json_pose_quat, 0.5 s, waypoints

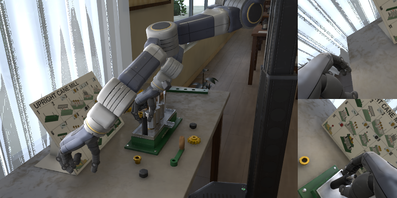R 429 210 127, 0 1 -100, 99 17 0, 21, tips 15 28 125, 23 64 126, 6 65 125, -10 43 56, -22 42 51. L 519 636 193, 0 0 -100, -100 0 0, 45, tips 15 -17 125, 24 -76 126, 6 -76 125, -10 -41 66, -21 -39 59. Base. Camera 241 1200 622, 15 -91 -37, -99 -15 -3
{"right": {"position": [0.429, 0.210, 0.127], "rotation": [0.005, -0.644, -0.765, -0.005], "gripper": 0.021, "thumb": [0.015, 0.028, 0.125], "index": [0.023, 0.064, 0.126], "middle": [0.006, 0.065, 0.125], "ring": [-0.010, 0.043, 0.056], "little": [-0.022, 0.042, 0.051]}, "left": {"position": [0.519, 0.636, 0.193], "rotation": [0.000, -0.706, 0.709, -0.002], "gripper": 0.045, "thumb": [0.015, -0.017, 0.125], "index": [0.024, -0.076, 0.126], "middle": [0.006, -0.076, 0.125], "ring": [-0.010, -0.041, 0.066], "little": [-0.021, -0.039, 0.059]}, "base": [0.000, 0.000, 0.000]}

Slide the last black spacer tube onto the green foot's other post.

{"right": {"position": [0.429, 0.210, 0.137], "rotation": [0.002, -0.642, -0.766, -0.002], "gripper": 0.029, "thumb": [0.015, 0.025, 0.125], "index": [0.024, 0.070, 0.125], "middle": [0.006, 0.069, 0.125], "ring": [-0.010, 0.041, 0.063], "little": [-0.021, 0.039, 0.057]}, "left": {"position": [0.520, 0.636, 0.193], "index": [0.024, -0.076, 0.125], "middle": [0.006, -0.077, 0.125], "ring": [-0.010, -0.040, 0.066]}, "base": [0.000, 0.001, 0.000]}
